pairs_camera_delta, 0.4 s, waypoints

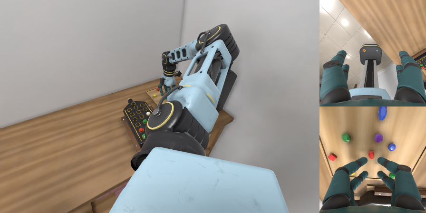R 41 -71 808, -5 74 67, 60 56 -57, 21, tips 19 -19 131, 19 18 131, -19 19 131, -19 -19 131. L -377 128 179, 0 71 70, 22 -68 70, 112, tips 19 66 131, 19 -66 131, -19 -66 131, -19 66 131. Base. Head -77 44. Camera 565, 0 -71 -70

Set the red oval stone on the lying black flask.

R: position x=+0 y=+15 z=+21 rotation rx=+0.6 ry=-0.1 rz=-0.4 thumb thumb_x=+0 thumb_y=+0 thumb_z=+0 index index_x=+0 index_y=+0 index_z=+0 middle middle_x=+0 middle_y=+0 middle_z=+0 ring ring_x=+0 ring_y=+0 ring_z=+0 | L: position x=+0 y=+0 z=+0 rotation rx=-0.1 ry=+0.0 rz=+0.0 | base forward=+0 left=+0 turn_left=+0.0 | head pan=+0.1 tilt=+0.0
